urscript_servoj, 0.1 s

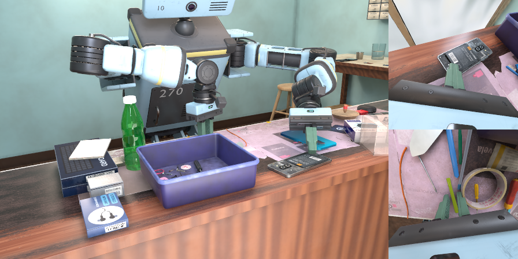R joints 139 25 -104 115 -83 77 67, 434 -65 12, 0 1 -100, 35 -94 0, 19. L joints 119 46 -94 102 -126 36 37, 665 139 23, 66 -46 -60, -58 -81 -2, 0. Torso joints 263. Camera 1304 -478 366, -87 38 -31, 41 91 -4
servoj([2.4180, 0.4327, -1.8133, 2.0071, -1.4463, 1.3480, 1.1743]) # right
rq_move(212) # right
servoj([2.0790, 0.8067, -1.6336, 1.7816, -2.2057, 0.6238, 0.6462]) # left
rq_move(255) # left
set_torso([0.263])

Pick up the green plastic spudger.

servoj([2.4161, 0.4306, -1.8128, 1.9972, -1.4431, 1.3497, 1.1661]) # right
rq_move(200) # right
servoj([2.0653, 0.7868, -1.6614, 1.7484, -2.1772, 0.6327, 0.6253]) # left
rq_move(254) # left
